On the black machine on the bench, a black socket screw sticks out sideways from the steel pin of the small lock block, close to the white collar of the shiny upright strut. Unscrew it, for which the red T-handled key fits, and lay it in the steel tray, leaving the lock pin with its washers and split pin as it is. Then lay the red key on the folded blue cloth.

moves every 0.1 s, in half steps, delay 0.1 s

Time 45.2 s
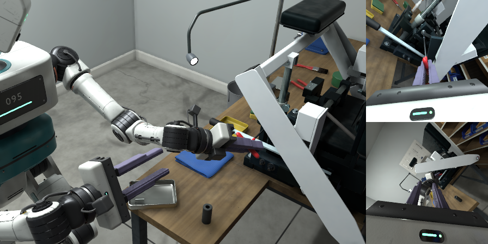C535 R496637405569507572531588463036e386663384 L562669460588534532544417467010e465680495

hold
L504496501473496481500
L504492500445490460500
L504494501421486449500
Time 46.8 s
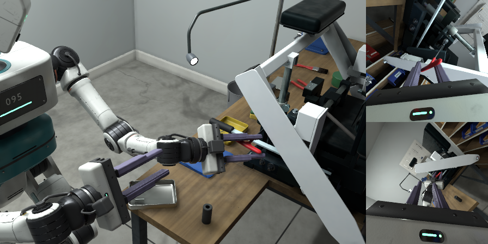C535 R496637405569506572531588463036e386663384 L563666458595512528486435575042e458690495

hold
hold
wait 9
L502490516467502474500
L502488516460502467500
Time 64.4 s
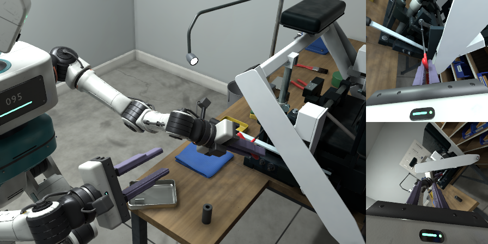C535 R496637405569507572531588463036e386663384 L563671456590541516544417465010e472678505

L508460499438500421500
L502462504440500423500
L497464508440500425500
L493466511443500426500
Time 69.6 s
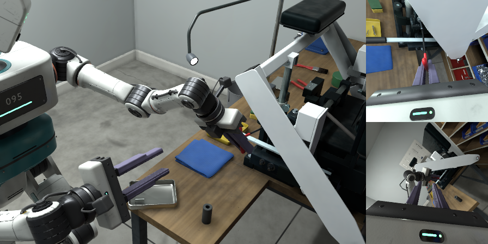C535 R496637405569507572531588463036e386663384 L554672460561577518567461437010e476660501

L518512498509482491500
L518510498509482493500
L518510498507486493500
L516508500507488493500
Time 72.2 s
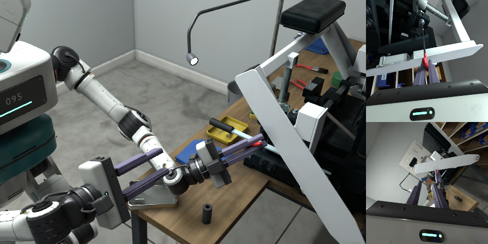C535 R496637405569507572531588463036e386663384 L563658456586452517449422537010e468690510

L495490511479500474500
L495490511479500474500
L495490511479500476500
L495494507486500486500
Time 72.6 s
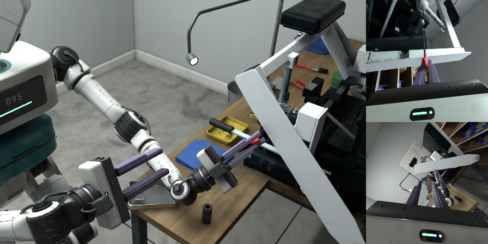C535 R496637405569507572531588463036e386663384 L561656457576440525436439547010e466685500

L498496502496500499500
L496498497
L493500493500500502500
L497504488507500511500
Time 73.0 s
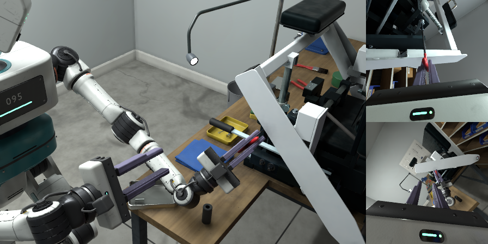C535 R496637405569507572531588463036e386663384 L561656458573438528434445550010e465682496

L500508486517500522500
L507510491522500530500
L509510493524500529500
L507510493526500531500e510520545
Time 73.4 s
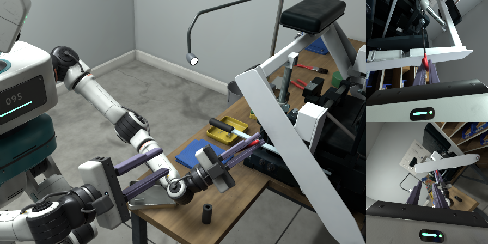C535 R496637405569507572531588463036e386663384 L561657456582447522443431544010e467688505

L511518493536500546500e508518547
L513526490548500563500e507512539
L507530491555500572500e508498519
L503534494557502574500
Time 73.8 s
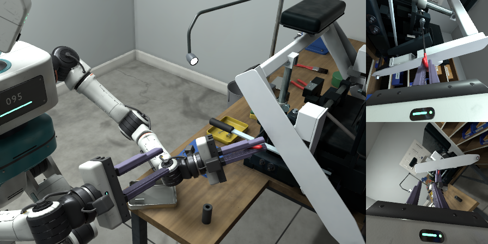C535 R496637405569507572531588463036e386663384 L564661454596474511472407522010e468692514

L498536498558504576500
L490534503558506577500
L479528509556514580500
L469522514554520582500
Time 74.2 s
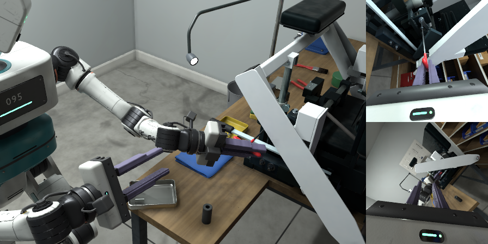C535 R496637405569507572531588463036e386663384 L563668454596526508527406480010e471685510

L464514519554524580500
L463508523554526576500
L474504519537518552500
L491502511
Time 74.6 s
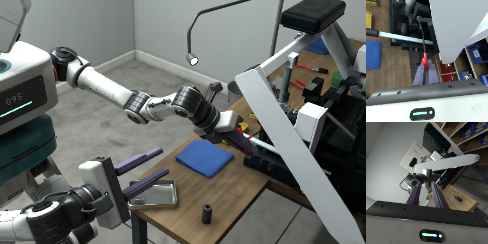C535 R496637405569507572531588463036e386663384 L557672457572568513563444446010e476664501

L501504506
L501504506
L499504506500500500500
L499504506
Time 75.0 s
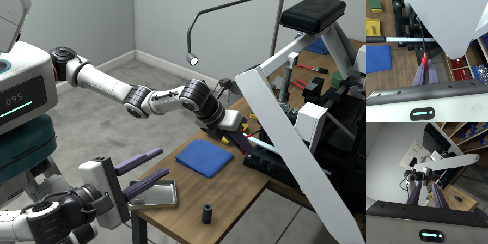C535 R496637405569507572531588463036e386663384 L555672459562577518567461437010e476660500

L500502504
L502498504500498500500
L502494504
L501494506
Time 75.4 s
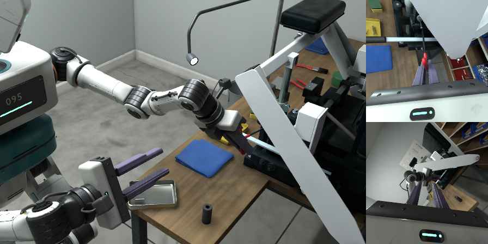C535 R496637405569507572531588463036e386663384 L554672460562577517567461436010e476660500

L507500505503492496500
L514510500509486493500
L520512500511482491500
L520512500509482491500
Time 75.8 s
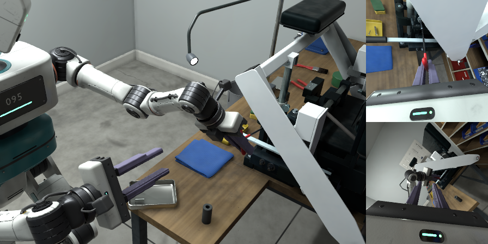C535 R496637405569507572531588463036e386663384 L555673459562575523569462438010e475658498

L520510502507484493500
L521510505507488493500
L517506508503492496500
hold
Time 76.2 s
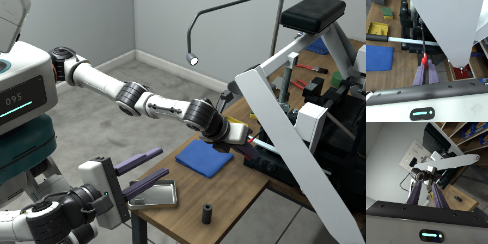C535 R495637405569507572531588463036e386663384 L558675458563570535573462444010e471652491

hold
hold
L497496504494510503500
L484490502489518507500
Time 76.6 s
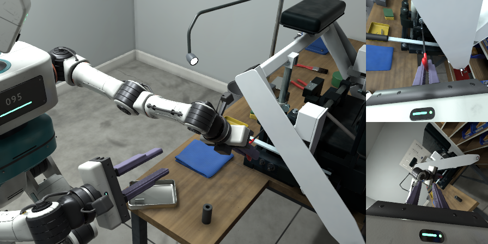C535 R495637405569507572531588463036e386663384 L559675458562570536574462445010e470650489

L480486502487522510500
L482484502489520509500
L493490505493512505500
L501498506
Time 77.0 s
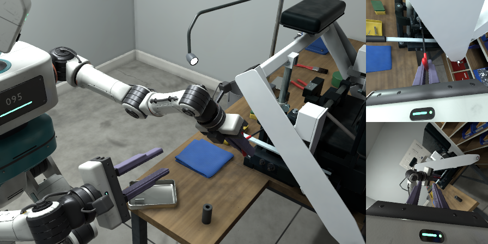C535 R496637405569507572531588463036e386663384 L555672459562576520567461437010e475659498

L502502504500500500500
L500504504
L499504504
L499504504
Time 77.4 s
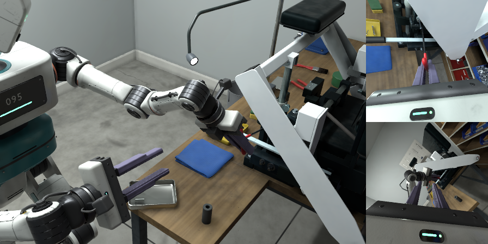C535 R496637405569507572531588463036e386663384 L555672459562576518566461436010e476660500

L500500502
L500496502
L500492502
L500492504
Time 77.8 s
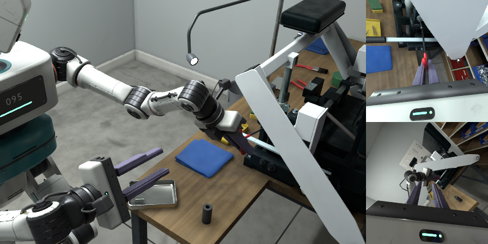C535 R496637405569507572531588463036e386663384 L554672460562576518567461436010e476661500

L500498504502498500500
L502504502504496498500
L506506499505492495500
L512508499507488495500
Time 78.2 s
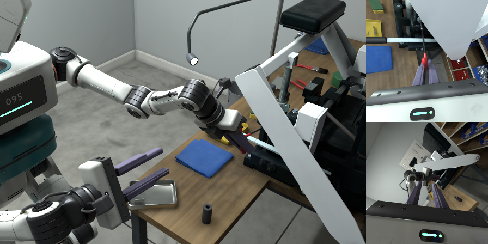C535 R496637405569507572531588463036e386663384 L554672460562576519567461437010e476660500

L514508496507484493500
L516510496507484493500
L516510498507486493500
L514508498507490493500
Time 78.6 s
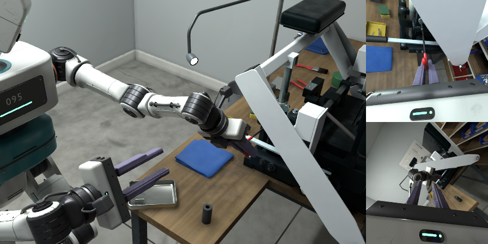C535 R496637405569507572531588463036e386663384 L557674459563572530572462442010e473655494

L510506499503494496500
L504502501
hold
hold
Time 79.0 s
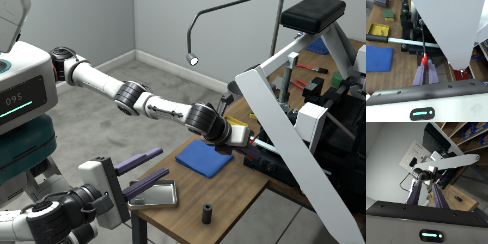C535 R496637405569507572531588463036e386663384 L559675459563568536574461444010e471651490

L508498497488500487500
L513494492478502472500
L513492492476502467500
L513490492474502465500
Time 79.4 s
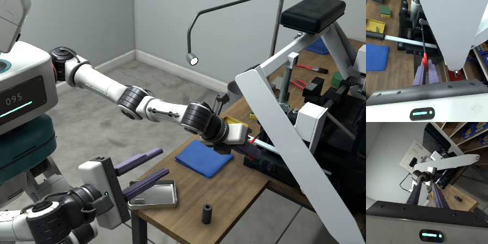C535 R496637405569507572531588463036e386663384 L560675458570564531569450448010e473659495

L515484490466502454500
L519478488452502437500
L517470490442502424500
L513464492440502421500
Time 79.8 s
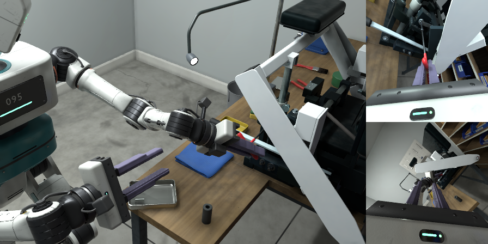C535 R496637405569507572531588463036e386663384 L563671456589543516546418464010e474676506

L508462497438500421500
L504460501438500421500
L497462506438500423500e487522508
L493464511440500425500e492500481
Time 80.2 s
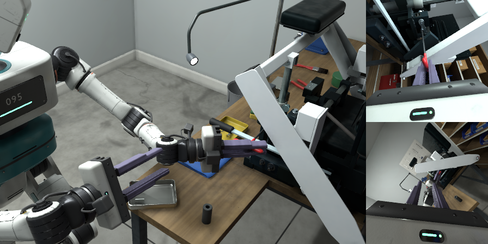C535 R496637405569507572531588463036e386663384 L565664455599491508490401506010e470691516

L491470511448500434500
L491480509462500454500
L493486509474500469500
L495490509479500474500
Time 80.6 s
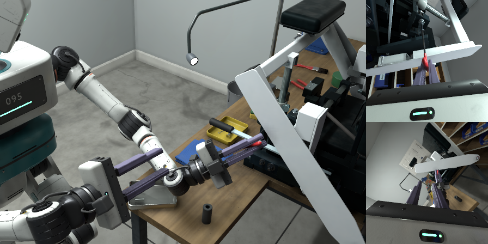C535 R496637405569507572531588463036e386663384 L563658456587453517450421536010e468690510

L495490509479500474500
L495490509477500475500
L495490509479500476500
L497494504489500489500
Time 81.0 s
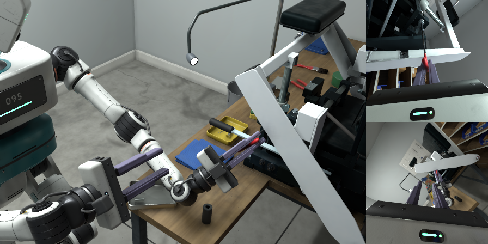C535 R496637405569507572531588463036e386663384 L561656457575439526435441548010e466684499

L498496500498500500500
L495498495
L493500489502500504500
L496504486510500513500
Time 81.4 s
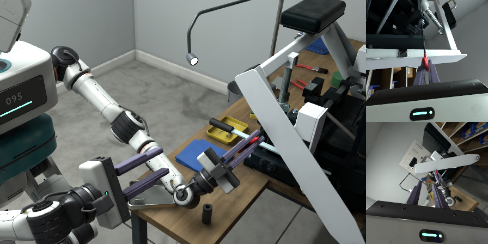C535 R496637405569507572531588463036e386663384 L561656458573437528433445550010e465681495

L500506484517500524500
L505510489522500530500
L507512495526500531500
L509510495526500531500e510518545
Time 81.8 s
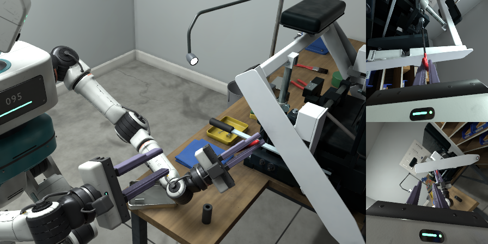C535 R496637405569507572531588463036e386663384 L561657455582447522443430543010e467688505

L511516493533500542500e518506546
L513528490546500561500e517500542
L509534493555500574500e515492522
L503534496560502577500e516476498
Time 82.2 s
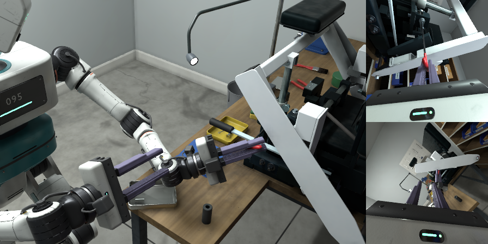C535 R496637405569507572531588463036e386663384 L563661454596474511472407522010e470690515

L496534500560506581500e520456479
L485532506561512585500e522438465
L471528510561518589500e518424453
L464524517561524587500e518410449
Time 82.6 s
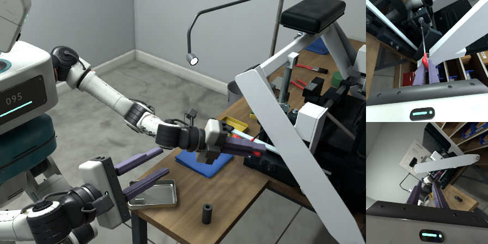C535 R496637405569507572531588463036e386663384 L563668454595530508531407478010e474682512

L462516519554526578500
L470508518541520557500
L481504512529512537500
L495502509516506516500
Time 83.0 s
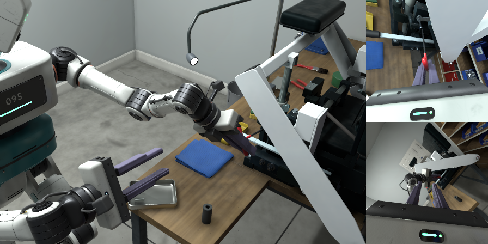C535 R496637405569507572531588463036e386663384 L555672458567573514565452441010e476663502

L503500508
L503502506
L500504504
L499504504
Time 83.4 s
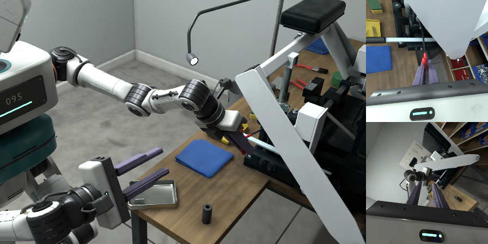C535 R496637405569507572531588463036e386663384 L555672459562577518566461436010e476659501

hold
L500498502
L502494502
L500492502
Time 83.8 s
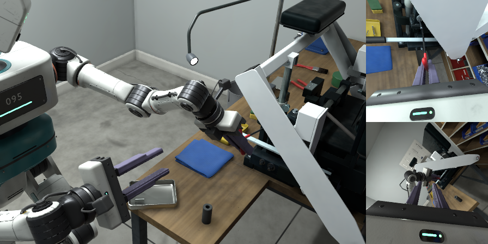C535 R496637405569507572531588463036e386663384 L554672460562576518566461436010e476660501

L500494504
L500500504502498498500
L502504502504494498500
L508506499505490495500
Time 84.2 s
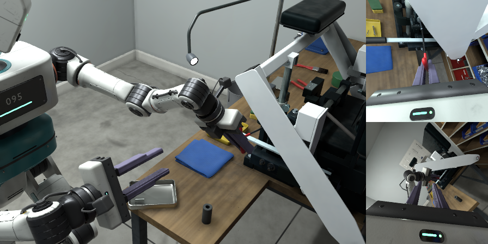C535 R496637405569507572531588463036e386663384 L554672460562576518567461436010e477659501

L514508496507486493500
L516510496509484493500
L516510498509486493500
L516510498507488493500
